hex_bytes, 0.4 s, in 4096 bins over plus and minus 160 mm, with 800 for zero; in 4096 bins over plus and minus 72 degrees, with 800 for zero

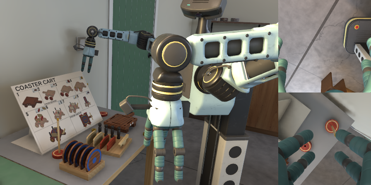R -301 275 1356, -18 98 -4, -19 1 98, 30, tips 19 -23 131, 19 23 131, -19 23 131, -19 -23 131. L 61 268 435, 0 100 0, -14 0 99, 112, tips 19 66 131, 19 -66 131, -19 -66 131, -19 66 131. Base. Camera 533, 2 28 96, 100 -5 0

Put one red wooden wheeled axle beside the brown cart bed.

7828F4A4980B72E78CBCF800800800800800800800800800800800800805803800800800800000800800800800800800800800800800800800800800800
